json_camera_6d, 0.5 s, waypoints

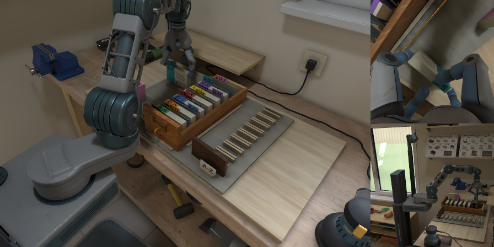R -31 -231 1037, -2 76 65, -73 -46 51, 122, tips 0 -72 157, 21 0 124, 0 69 160, -21 0 124. Base. Camera 604, 2 -76 -65
{"arm": {"position": [-0.031, -0.231, 1.037], "rotation": [-0.688, 0.463, -0.559, -0.726, -0.457, 0.515], "gripper": 0.122, "thumb": [0.000, -0.072, 0.157], "index": [0.021, 0.000, 0.124], "middle": [0.000, 0.069, 0.160], "ring": [-0.021, 0.000, 0.124]}, "base": [0.000, 0.000, 0.000]}

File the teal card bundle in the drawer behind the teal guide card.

{"arm": {"position": [-0.030, -0.230, 1.037], "rotation": [-0.688, 0.462, -0.559, -0.725, -0.457, 0.515], "gripper": 0.105, "thumb": [0.000, -0.058, 0.158], "index": [0.021, 0.000, 0.125], "middle": [0.000, 0.049, 0.160], "ring": [-0.021, 0.000, 0.125]}, "base": [0.000, 0.000, 0.000]}
